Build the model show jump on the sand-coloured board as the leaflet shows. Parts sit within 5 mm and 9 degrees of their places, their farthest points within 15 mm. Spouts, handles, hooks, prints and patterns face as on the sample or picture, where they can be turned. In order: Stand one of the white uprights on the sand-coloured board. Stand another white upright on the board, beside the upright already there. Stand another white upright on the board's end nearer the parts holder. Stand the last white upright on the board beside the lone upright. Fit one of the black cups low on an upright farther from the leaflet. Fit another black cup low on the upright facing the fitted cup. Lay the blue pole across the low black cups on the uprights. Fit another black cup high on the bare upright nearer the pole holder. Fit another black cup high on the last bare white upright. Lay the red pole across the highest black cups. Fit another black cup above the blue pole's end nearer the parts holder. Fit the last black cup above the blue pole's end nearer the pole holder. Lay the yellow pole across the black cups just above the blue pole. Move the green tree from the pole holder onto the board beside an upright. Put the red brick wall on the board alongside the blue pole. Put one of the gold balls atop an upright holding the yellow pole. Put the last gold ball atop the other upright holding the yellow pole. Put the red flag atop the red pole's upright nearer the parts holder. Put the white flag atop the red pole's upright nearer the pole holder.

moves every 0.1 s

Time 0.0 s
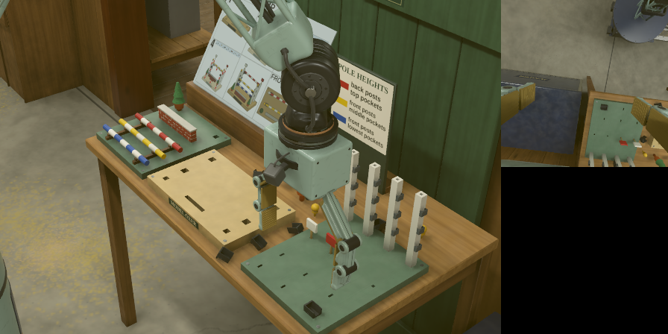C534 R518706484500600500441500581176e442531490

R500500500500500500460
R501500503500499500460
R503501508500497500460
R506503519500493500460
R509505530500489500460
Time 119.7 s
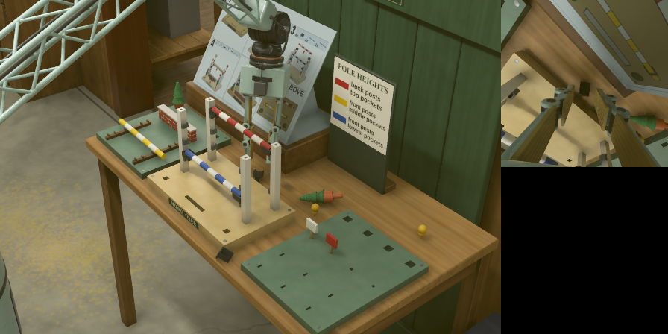C534 R505772665493596474597501475042e453616616

R499519495500499500500
R499521494
R499517495
R499511497
R499506499
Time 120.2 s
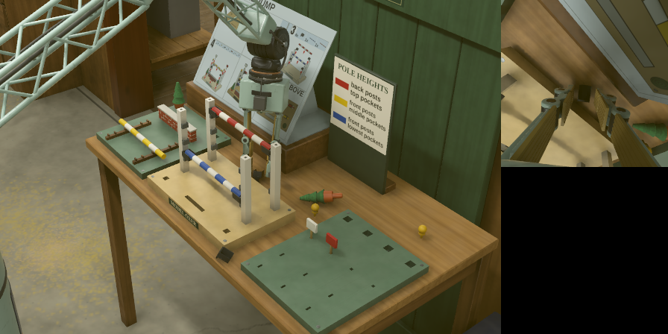C534 R504781662493596473597501476042e454621617

hold
hold
R500500500500500500460
R500500500500500500460
R500500500500500500460
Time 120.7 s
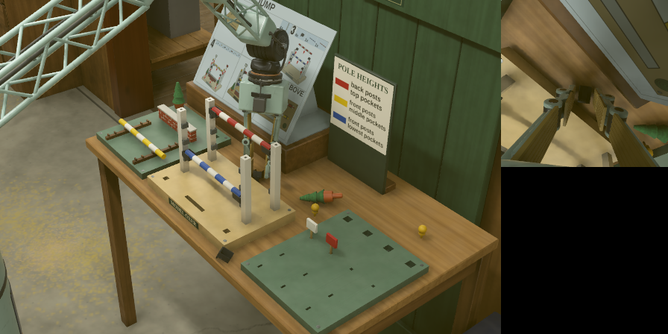C534 R504782662493596474597501476030e454621617

R500500500500500500469
hold
hold
hold
hold
R500493500
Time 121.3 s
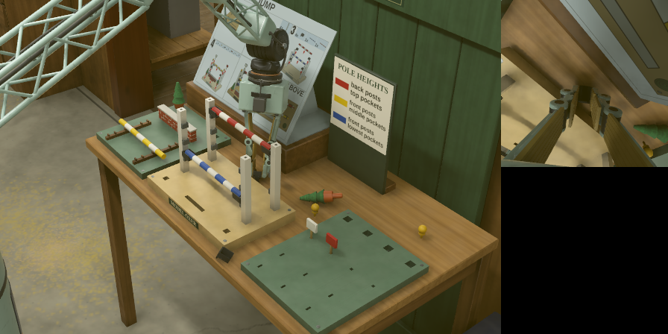C534 R504781662493596474597501476023e454621617

R501485499
R502472497500499500500
R503461495501498500500
R505449491501497500500
R508442486502496500500
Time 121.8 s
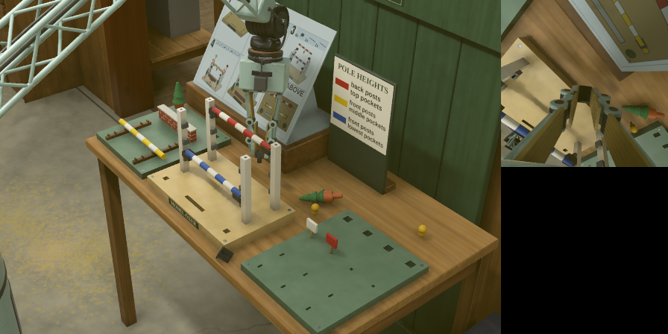C534 R506761659495597476598500480023e452606612

R510440484502495500500
R511439483501494501500
R510440482501493501500
R507443480502492500500
R502453472505487500500
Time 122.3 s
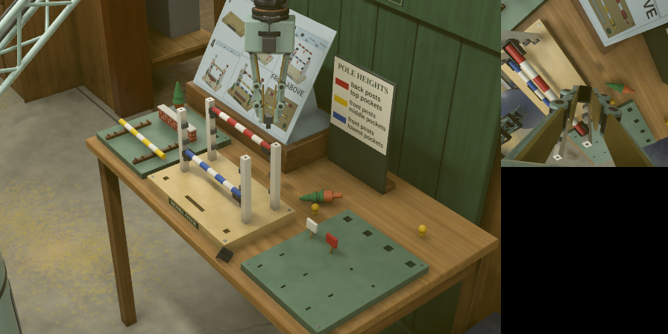C534 R510729649499598483600500494023e447578596

R497465466507483501500
R491479461509481502500
R486490460509479503500
R484500460509479503500
R481509464509480504500
